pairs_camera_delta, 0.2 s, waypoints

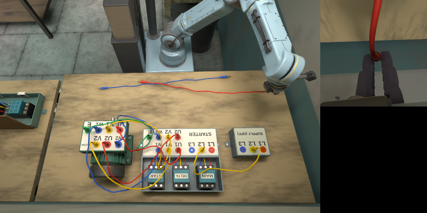R 436 -59 727, 40 29 87, -24 -88 40, 10. Base. Camera 779, -4 -40 -92

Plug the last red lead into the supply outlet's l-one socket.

position x=-8 y=+5 z=-50 rotation rx=-4.6 ry=-15.8 rz=-5.1 grip=-10 | base forward=+0 left=+0 turn_left=+0.0
